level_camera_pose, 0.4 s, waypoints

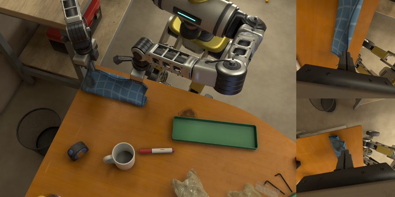R -206 910 600, 8 100 -3, 27 0 96, 2. L -17 912 543, -8 100 3, 27 0 96, 2. Base. Camera 1018, 2 89 45, 100 -2 0
R449728400508600497527500596002 L496728386492600503527500596002 B500500500

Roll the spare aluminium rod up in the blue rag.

R452743410509600498527500596000 L499742396492600502527500596000
